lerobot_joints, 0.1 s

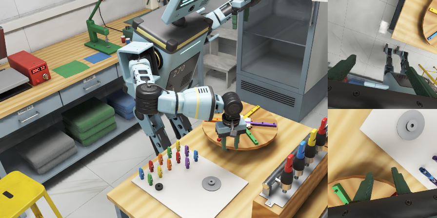R joints 117 48 -104 91 -85 82 -96, 532 -299 108, -1 0 -100, -67 -74 0, 40. L joints 144 58 -71 124 135 -115 80, 276 256 399, 0 0 -100, 0 -100 0, 110. Torso joints 458. Base. Camera 1028 -1241 1023, -55 62 -56, 78 61 -8
{"right_j1.pos": 117.5, "right_j2.pos": 48.2, "right_j3.pos": -104.0, "right_j4.pos": 91.4, "right_j5.pos": -85.1, "right_j6.pos": 81.6, "right_j7.pos": -95.7, "right_grip.pos": 36, "left_j1.pos": 143.9, "left_j2.pos": 57.6, "left_j3.pos": -71.3, "left_j4.pos": 123.6, "left_j5.pos": 135.3, "left_j6.pos": -115.2, "left_j7.pos": 80.0, "left_grip.pos": 100, "t1.pos": 458.1, "forward.pos": 0.0, "left.pos": 0.0, "turn_left.pos": 0.0}

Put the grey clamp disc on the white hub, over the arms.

{"right_j1.pos": 116.2, "right_j2.pos": 54.6, "right_j3.pos": -104.4, "right_j4.pos": 89.7, "right_j5.pos": -86.1, "right_j6.pos": 80.9, "right_j7.pos": -82.1, "right_grip.pos": 36, "left_j1.pos": 143.9, "left_j2.pos": 57.5, "left_j3.pos": -71.3, "left_j4.pos": 123.6, "left_j5.pos": 135.3, "left_j6.pos": -115.2, "left_j7.pos": 80.0, "left_grip.pos": 100, "t1.pos": 458.2, "forward.pos": 0.0, "left.pos": 0.0, "turn_left.pos": 0.0}
